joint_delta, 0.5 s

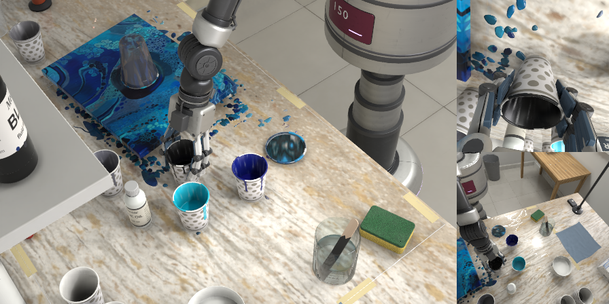R joints -2 68 77 18 15 -31, 678 43 59, 35 9 -93, -27 96 0, 64. Torso joints 276. Camera 1056 825 1133, -34 -54 -77, -80 60 -6

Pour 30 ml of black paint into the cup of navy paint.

R500489508497504503494
